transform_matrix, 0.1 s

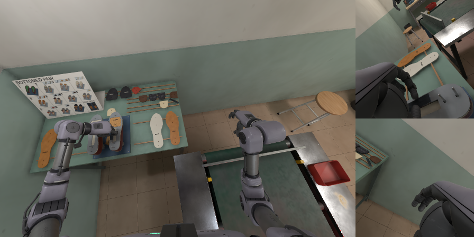R 430 -310 1057, 0 0 -100, 100 0 0, 71, tips 15 4 125, 24 89 125, 5 89 125, -11 40 66, -27 38 59. L 428 390 947, 1 0 -100, -29 96 0, 4, tips 16 -31 109, 22 -56 110, 5 -45 63, -12 -42 56, -28 -40 51. Base. Camera 218 -2 1652, 39 -2 -92, -4 -100 0
right matrix: 0.001 1.000 0.000 0.430 1.000 -0.001 0.003 -0.310 0.003 0.000 -1.000 1.057; gripper: 0.071; thumb: 0.015 0.004 0.125; index: 0.024 0.089 0.125; middle: 0.005 0.089 0.125; ring: -0.011 0.040 0.066; little: -0.027 0.038 0.059
left matrix: -0.958 -0.288 0.007 0.428 -0.288 0.958 0.000 0.390 -0.007 -0.002 -1.000 0.947; gripper: 0.004; thumb: 0.016 -0.031 0.109; index: 0.022 -0.056 0.110; middle: 0.005 -0.045 0.063; ring: -0.012 -0.042 0.056; little: -0.028 -0.040 0.051
base: 0.000 0.000 0.000

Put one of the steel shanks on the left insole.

right thumb: 0.015 0.003 0.125; index: 0.025 0.089 0.125; middle: 0.005 0.090 0.125
left matrix: -0.957 -0.289 0.015 0.427 -0.289 0.957 -0.001 0.390 -0.014 -0.005 -1.000 0.927; gripper: 0.000; thumb: 0.017 -0.039 0.105; index: 0.022 -0.049 0.106; little: -0.027 -0.040 0.051
